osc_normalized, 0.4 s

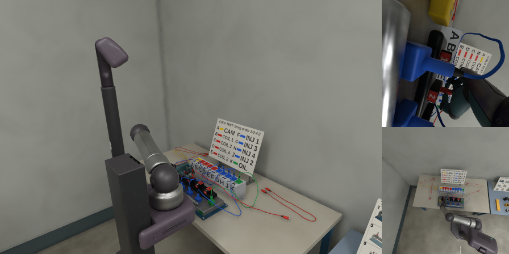R 468 342 101, 46 -79 -40, 87 49 4, 6, tips 15 32 106, 18 61 108, 6 45 63, -10 44 55, -22 42 50. Base. Camera -348 -735 903, 57 76 -32, 79 -61 -4

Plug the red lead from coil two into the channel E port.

[-0.032, 0.053, 0.031, 0.000, 0.000, 0.000, 0.67, 0.008, -0.016, -0.001, -0.003, 0.021, -0.004, 0.000, -0.005, 0.052, 0.001, -0.016, 0.050, 0.001, -0.017, 0.044, 0.000, 0.000, 0.000]
